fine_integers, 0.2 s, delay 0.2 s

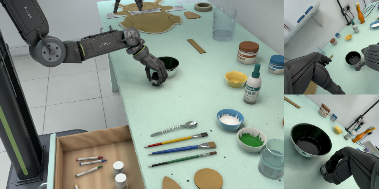R 515 -184 142, 0 0 -100, 91 -41 0, 30, tips 13 17 104, 18 60 105, 3 59 105, -10 54 102, -23 55 92. L 445 -26 377, 0 0 -100, -100 0 0, 81, tips 13 10 103, 18 -89 104, 3 -90 105, -11 -90 102, -24 -88 86. Camera 286 -1110 749, 15 80 -58, 98 -21 -4
51506,-18368,14230,26314,17105,26,2958,1254,1737,10414,1802,6009,10513,314,5901,10482,-1026,5441,10219,-2325,5533,9203,44523,-2582,37672,22210,-22209,-39,8060,1266,1037,10329,1774,-8909,10423,333,-8959,10523,-1053,-9007,10212,-2365,-8792,8571

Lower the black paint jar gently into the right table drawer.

48504,-21590,18873,26431,16925,28,1488,1402,2835,10218,1769,5283,10348,343,5659,10410,-1028,5522,10222,-2308,5605,9200,44511,-2577,37677,22218,-22207,-20,8060,1266,1037,10329,1774,-8909,10423,333,-8959,10523,-1053,-9007,10212,-2365,-8792,8571
